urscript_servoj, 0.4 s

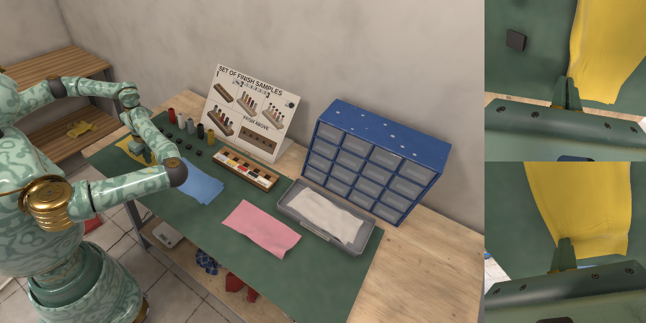R joints 94 28 -85 107 -133 115 131, 459 -90 27, -1 -1 -100, 100 -1 -1, 0. L joints 97 19 -88 82 -129 110 117, 547 74 29, 0 0 -100, -100 1 0, 2. Torso joints 273. Base. Camera 17 -861 884, 57 39 -72, 60 -80 5
servoj([1.6373, 0.4946, -1.4868, 1.8607, -2.3160, 2.0024, 2.2792]) # right
rq_move(255) # right
servoj([1.6947, 0.3356, -1.5333, 1.4295, -2.2466, 1.9203, 2.0335]) # left
rq_move(250) # left
set_torso([0.273])
set_base([0.000, 0.000, 0.0000])

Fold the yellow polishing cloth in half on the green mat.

servoj([1.6332, 0.5121, -1.4883, 1.8701, -2.3169, 1.9977, 2.2738]) # right
rq_move(247) # left
